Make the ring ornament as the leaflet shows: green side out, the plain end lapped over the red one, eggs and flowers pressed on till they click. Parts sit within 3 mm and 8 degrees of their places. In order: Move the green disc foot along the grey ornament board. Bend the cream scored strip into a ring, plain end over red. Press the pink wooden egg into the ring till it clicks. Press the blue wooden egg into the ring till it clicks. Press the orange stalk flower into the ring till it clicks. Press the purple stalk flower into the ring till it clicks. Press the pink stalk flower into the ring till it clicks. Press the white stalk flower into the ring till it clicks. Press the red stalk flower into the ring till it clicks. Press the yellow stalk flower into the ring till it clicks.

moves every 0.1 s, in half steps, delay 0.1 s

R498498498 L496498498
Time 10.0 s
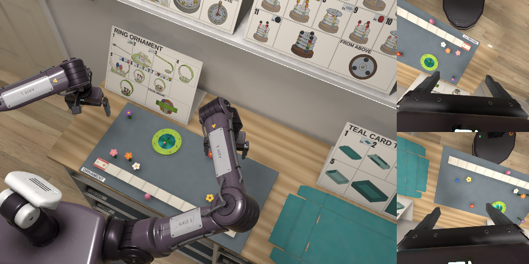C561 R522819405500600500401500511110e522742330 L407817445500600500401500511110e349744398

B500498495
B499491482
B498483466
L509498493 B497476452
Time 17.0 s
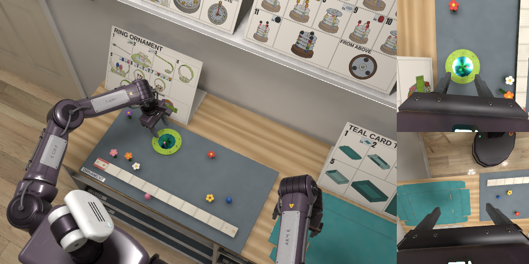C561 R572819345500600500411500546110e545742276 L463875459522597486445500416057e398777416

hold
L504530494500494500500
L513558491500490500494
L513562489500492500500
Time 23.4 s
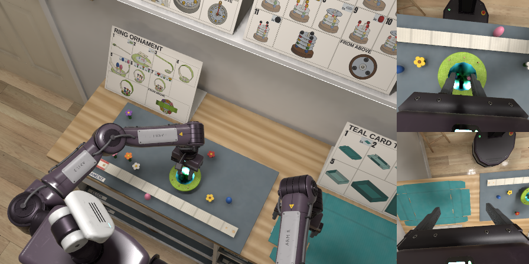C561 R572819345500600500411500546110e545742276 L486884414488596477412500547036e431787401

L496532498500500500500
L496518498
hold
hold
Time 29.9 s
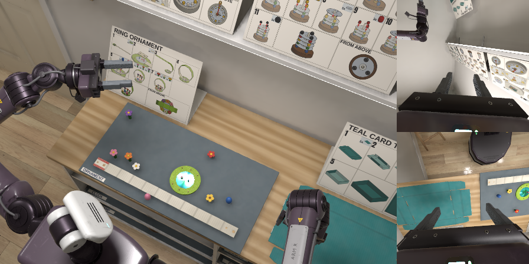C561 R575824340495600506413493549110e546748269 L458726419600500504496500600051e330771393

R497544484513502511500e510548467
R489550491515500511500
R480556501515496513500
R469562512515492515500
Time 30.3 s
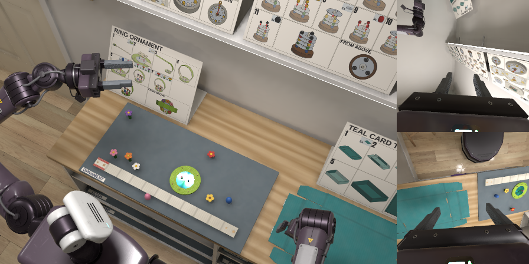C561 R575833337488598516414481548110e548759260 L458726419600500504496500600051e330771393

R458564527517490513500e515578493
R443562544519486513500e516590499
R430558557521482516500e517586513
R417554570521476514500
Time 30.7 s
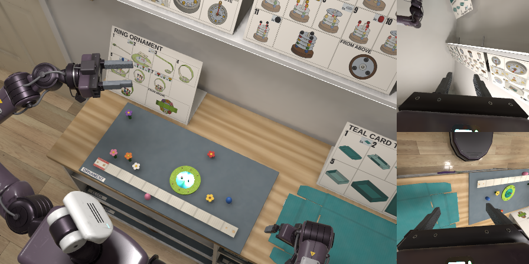C561 R566848344475593527414466538110e551775258 L458726419600500504496500600051e330771393

R404546581519472511500e517584543
R391536588519468509500e518578559
R385522594522464508500e515564569
R379512592520462503500e512552579
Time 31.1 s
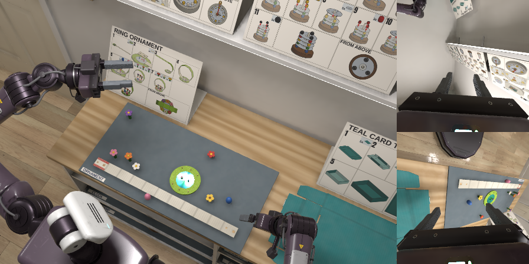C561 R546858362460585534413453513110e555793267 L458726419600500504496500600051e330771393

R373502587520460499500e510540587
R370494579520458497500e507524593
R373490567519456493500e503514598
R380488555517456489500e499502600
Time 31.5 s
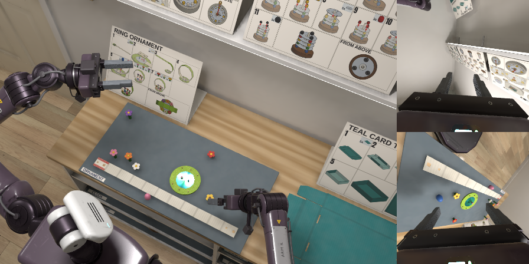C561 R518860381448580531414453478110e557801285 L458726419600500504496500600051e330771393

R387488544517458487500e495490596
R397490533515458483500e492478590
R408492521515460481500e486474589
R421496514514462479500e482468583
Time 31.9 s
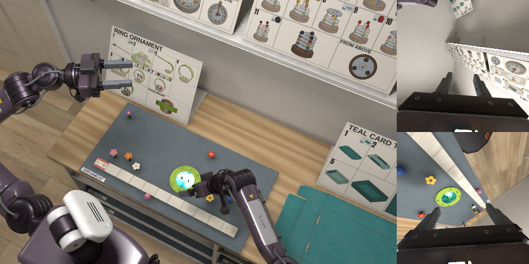C561 R493858392447582524423466446110e556799306 L458726419600500504496500600051e330771393

R435500507512466479500e481460575
R450500504510468479500e479454565
R462502501510472479500e478460557
R472504498507476480500e479464543
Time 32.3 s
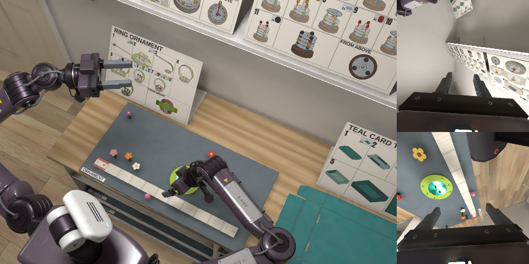C561 R478858395456588518437484424110e552791322 L457726419600500504496500600051e330772393

R480506495507478482500e481466539
R486504495505482484500e482466533
R492502497505486488500e482470525
R496504498503490490500e491480517
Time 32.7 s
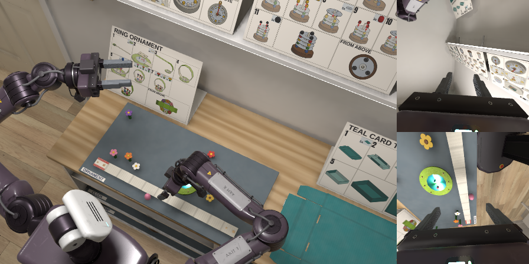C561 R473859395466593516450496414110e548783331 L457726419600500504496500600051e330771393

R498502496502494494500
R500500496
hold
hold
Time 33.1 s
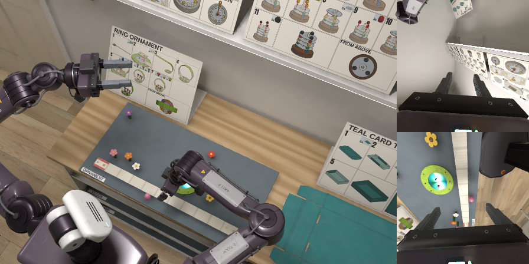C561 R473860395469594516454500411110e546780333 L457726419600500504496500600051e330771393

hold
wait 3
R500498496
R502498494
hold
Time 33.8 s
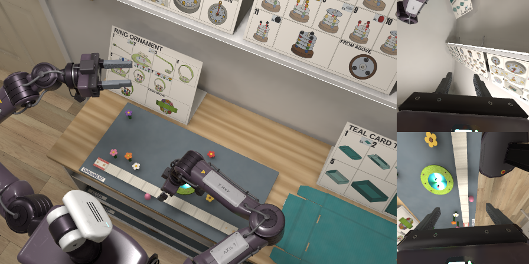C561 R473860394469594516454500411110e546780333 L457726419600500504496500600051e330772393

hold
hold
R496550500500500498460
R494596502500500498460
R490596503500500500460e482546523
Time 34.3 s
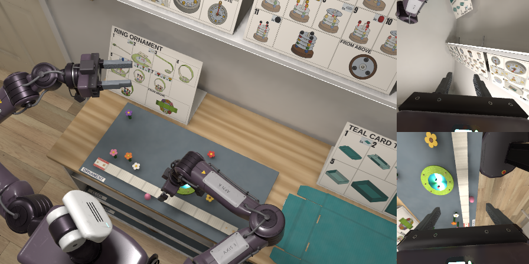C561 R473864394470594516454500411110e546782334 L457726419600500504496500600051e330771393

R486568505
R490536501
R496510498502500500460
R500498496502500500472
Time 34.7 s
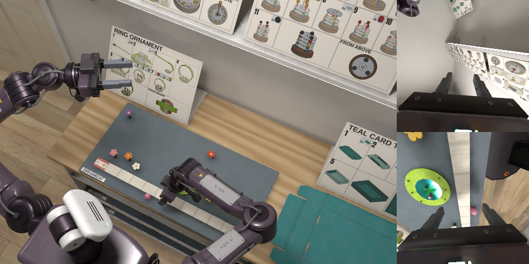C561 R470880396470594515454500411084e543790337 L457726420600500504496500600051e330771393

R502498496
hold
hold
hold
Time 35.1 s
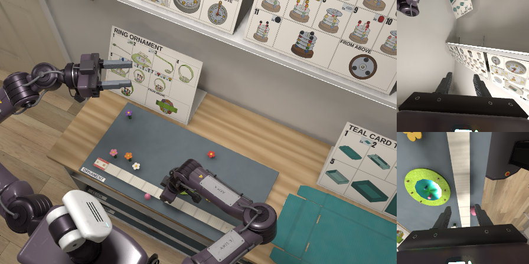C561 R470880396470594516454500411056e543790337 L457726419600500504496500600051e330771393

hold
R490526501500502500500
R482552505
R482552503500502502500
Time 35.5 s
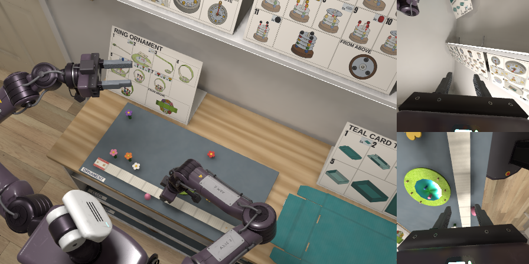C561 R469882396470594516453500412056e542791338 L457726419600500504496500600051e330771393

R490538503
R492528501
R492524501
R496514500
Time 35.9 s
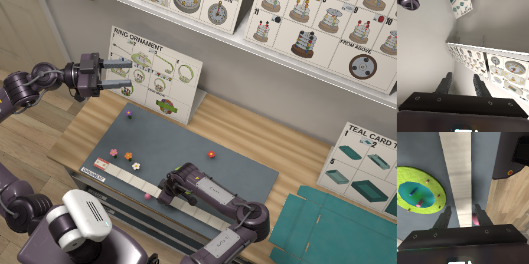C561 R466892397469594516453499412056e539797340 L457726419600500504496500600051e330771393

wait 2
R500498498
R500498498500500500460
R500498498500500500460
R500498498500500500460
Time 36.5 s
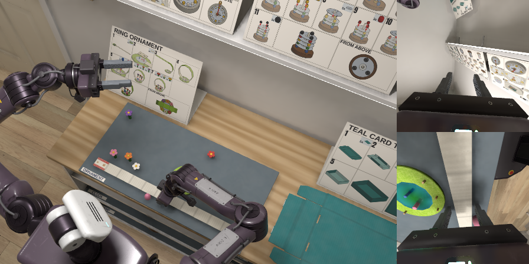C561 R465894398469594516453500412056e538799341 L457726419600500504496500600051e330771393

hold
hold
R500498496500500500460
R500500496500500500490
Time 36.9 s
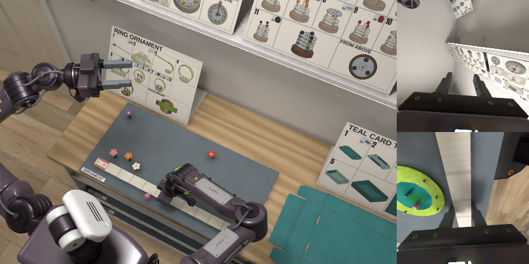C561 R465894398469594516453499412039e538799341 L457726419600500504496500600051e330771393

R502500498500500500490
R502498498500500500490
R502492498e500490504
R500486498
R504490504
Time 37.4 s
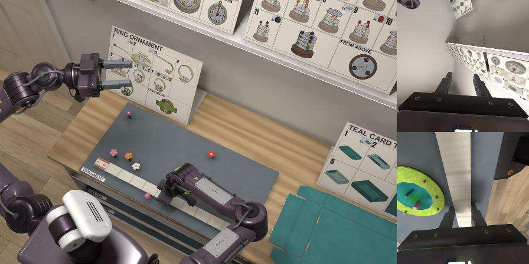C561 R465893398469594516453499412039e538797341 L457726419600500504496500600051e330772393

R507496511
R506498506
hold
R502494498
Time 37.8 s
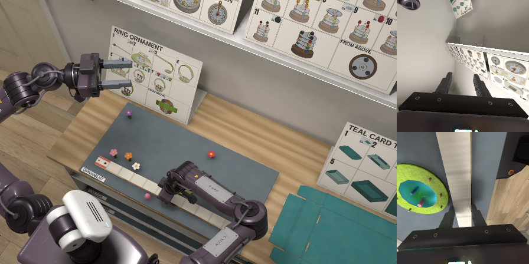C561 R466892399469594516453499412039e538797342 L457726419600500504496500600051e330772393

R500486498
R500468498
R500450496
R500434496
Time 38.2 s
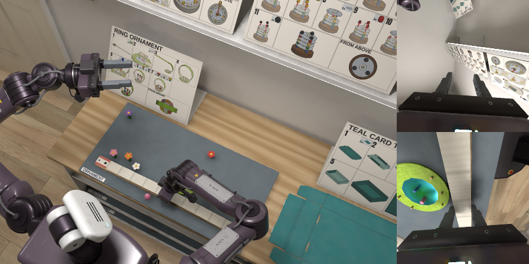C561 R466889399469594516453499412039e538795341 L457726419600500504496500600051e330772393

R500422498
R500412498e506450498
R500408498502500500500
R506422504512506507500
